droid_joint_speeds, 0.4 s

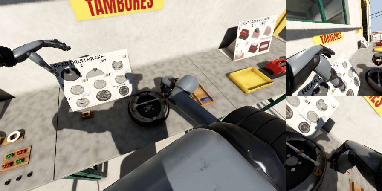R joints -28 33 0 131 11 -58 28, 433 -380 124, 13 -4 -99, 97 -18 14, 6, tips 16 34 124, 24 56 125, 6 58 124, -13 42 56. L joints 53 48 -33 90 110 -53 -13, 639 36 369, -12 -62 -78, -60 67 -44, 96, tips 17 13 122, 29 -106 123, 6 -107 125, -18 -107 121. Torso joints 778. Camera 113 -38 684, 51 -31 -81, -52 -85 0

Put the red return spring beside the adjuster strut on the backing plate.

[0.38, -0.30, -0.59, -0.09, -0.68, -0.30, 0.30, 1.00, 0.000, 0.000, 0.000, 0.000, 0.000, 0.000, 0.000, 0.000, 0.000, 0.000, 0.000, 0.000, 0.00, 0.00, 0.00, 0.00, 0.00, 0.00, 0.00, 0.00, 0.000, 0.000, 0.000, 0.000, 0.000, 0.000, 0.000, 0.000, 0.000, 0.000, 0.000, 0.000, 0.000]
